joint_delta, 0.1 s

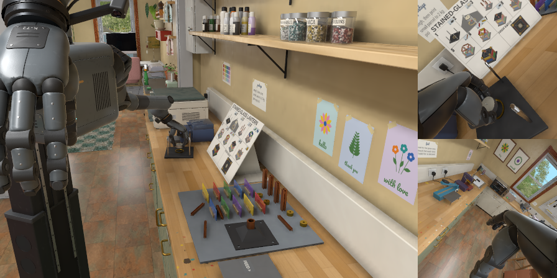R joints 62 114 -44 97 -100 91 -117, 479 -500 530, -1 0 -100, 50 -87 -1, 96, tips 17 -13 122, 29 106 123, 6 107 125, -18 107 121. L joints -35 41 55 56 87 -60 -67, 38 775 56, 0 0 -100, -93 -36 0, 30, tips 16 -22 123, 25 -68 124, 6 -69 124, -14 -43 56. Torso joints 848. Base. Camera 740 -762 660, -31 89 -32, 94 33 0

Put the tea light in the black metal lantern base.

Rt500500500 L525510496452502505468486t501484496i500508498m500507498r500500500 B500500500
